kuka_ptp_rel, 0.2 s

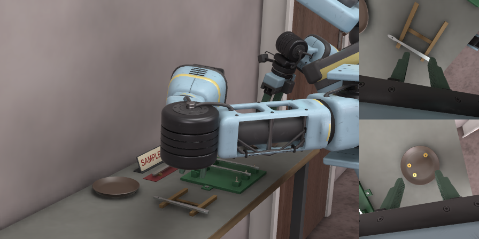R joints 90 61 -47 129 -109 104 64, 462 -299 118, 30 -3 -95, -12 -99 -1, 60. L joints 118 56 -83 128 -95 92 -2, 431 223 95, 12 -1 -99, -96 -27 -11, 37. Torso joints 353. Base. Camera -168 1343 570, 48 -84 -27, -87 -50 3

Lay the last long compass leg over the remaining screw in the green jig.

L: PTP_REL {A1 -1.60, A2 -0.51, A3 0.41, A4 -2.72, A5 0.01, A6 0.25, A7 13.85}
L: GRIP(33.6)
